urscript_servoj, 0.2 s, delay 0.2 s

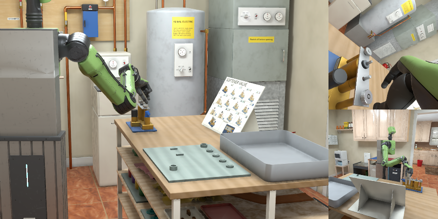R joints 22 32 96 -75 6, 587 -448 981, 7 -45 -89, 96 -22 19, 20, tips 15 22 124, 15 71 125, 7 44 74, -10 40 66. Torso joints 743. Base. Camera -1959 -490 1401, 98 -2 -18, -2 -100 0
servoj([0.3888, 0.5601, 1.6822, -1.3160, 0.1127])
rq_move(201)
set_thumb([0.015, 0.022, 0.124])
set_index([0.015, 0.071, 0.125])
set_middle([0.007, 0.044, 0.074])
set_ring([-0.010, 0.040, 0.066])
set_torso([0.743])
set_base([0.000, 0.000, 0.0000])

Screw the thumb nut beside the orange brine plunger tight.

servoj([0.3141, 0.5668, 1.7326, -1.1821, -0.1157])
rq_move(197)
set_thumb([0.015, 0.021, 0.124])
set_index([0.015, 0.072, 0.125])
set_middle([0.006, 0.044, 0.074])
set_base([0.000, 0.000, 0.0003])
